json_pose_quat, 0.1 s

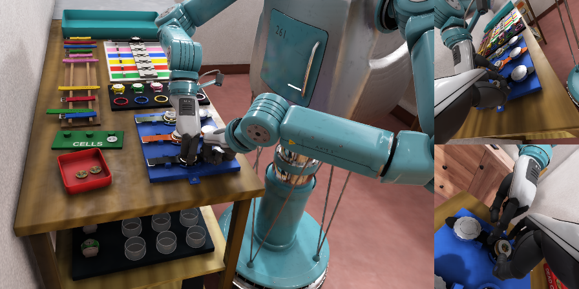R 436 56 827, 0 0 -100, 41 91 0, 21, tips 17 22 107, 17 72 108, 7 43 74. L 403 130 828, 0 -2 -100, -19 98 -2, 0, tips 33 -78 94, 29 -112 120, 5 -40 64. Base. Camera 735 593 1297, -47 -67 -57, -86 51 11
{"right": {"position": [0.436, 0.056, 0.827], "rotation": [0.000, 0.208, 0.978, 0.000], "gripper": 0.021, "thumb": [0.017, 0.022, 0.107], "index": [0.017, 0.072, 0.108], "middle": [0.007, 0.043, 0.074]}, "left": {"position": [0.403, 0.130, 0.828], "rotation": [0.000, 0.096, -0.995, 0.009], "gripper": 0.000, "thumb": [0.033, -0.078, 0.094], "index": [0.029, -0.112, 0.120], "middle": [0.005, -0.040, 0.064]}, "base": [0.000, 0.000, 0.000]}

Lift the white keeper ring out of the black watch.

{"right": {"position": [0.436, 0.056, 0.824], "thumb": [0.017, 0.021, 0.107], "index": [0.016, 0.072, 0.108]}, "left": {"position": [0.402, 0.132, 0.821], "rotation": [0.002, 0.095, -0.995, -0.009], "index": [0.028, -0.104, 0.123]}}
